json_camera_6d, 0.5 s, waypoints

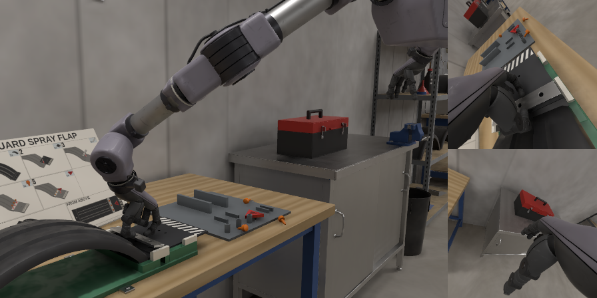R 636 -188 1432, 0 99 17, -33 -16 93, 96, tips 15 -12 123, 26 105 124, 5 106 125, -16 106 122, -40 102 103. L -202 209 946, -16 98 8, -51 -1 -86, 14, tips 15 -26 109, 22 -64 111, 5 -45 63, -12 -43 56, -28 -40 51. Base. Camera 409, 0 -99 -17
{"right": {"position": [0.636, -0.188, 1.432], "rotation": [-0.943, 0.052, -0.330, -0.334, -0.159, 0.929], "gripper": 0.096, "thumb": [0.015, -0.012, 0.123], "index": [0.026, 0.105, 0.124], "middle": [0.005, 0.106, 0.125], "ring": [-0.016, 0.106, 0.122], "little": [-0.040, 0.102, 0.103]}, "left": {"position": [-0.202, 0.209, 0.946], "rotation": [0.844, 0.177, -0.507, -0.513, -0.013, -0.858], "gripper": 0.014, "thumb": [0.015, -0.026, 0.109], "index": [0.022, -0.064, 0.111], "middle": [0.005, -0.045, 0.063], "ring": [-0.012, -0.043, 0.056], "little": [-0.028, -0.040, 0.051]}, "base": [0.000, 0.000, 0.000]}

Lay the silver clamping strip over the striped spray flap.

{"right": {"position": [0.636, -0.188, 1.432], "rotation": [-0.943, 0.052, -0.330, -0.334, -0.159, 0.929], "gripper": 0.096, "thumb": [0.015, -0.012, 0.123], "index": [0.026, 0.105, 0.124], "middle": [0.005, 0.106, 0.125], "ring": [-0.016, 0.106, 0.122], "little": [-0.040, 0.102, 0.103]}, "left": {"position": [-0.201, 0.216, 0.947], "rotation": [0.843, 0.178, -0.507, -0.513, -0.015, -0.858], "gripper": 0.015, "thumb": [0.015, -0.025, 0.109], "index": [0.022, -0.065, 0.111], "middle": [0.005, -0.045, 0.063], "ring": [-0.012, -0.043, 0.056], "little": [-0.027, -0.040, 0.051]}, "base": [0.000, 0.000, 0.000]}
